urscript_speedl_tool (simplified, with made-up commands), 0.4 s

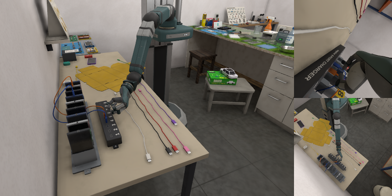R -182 480 693, -84 23 -49, 51 3 -86, 7, tips 18 31 107, 18 62 108, 6 44 74. Base. Camera 556, 0 51 86, 100 0 0

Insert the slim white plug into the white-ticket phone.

speedl(in_tool([-0.020, -0.145, -0.148, 0.05, 0.28, -0.70]), a=5)
rq_move(238)
set_thumb([0.000, 0.000, 0.000])
set_index([0.000, 0.000, 0.000])
set_middle([0.000, 0.000, 0.000])
set_base([0.000, 0.000, 0.000])
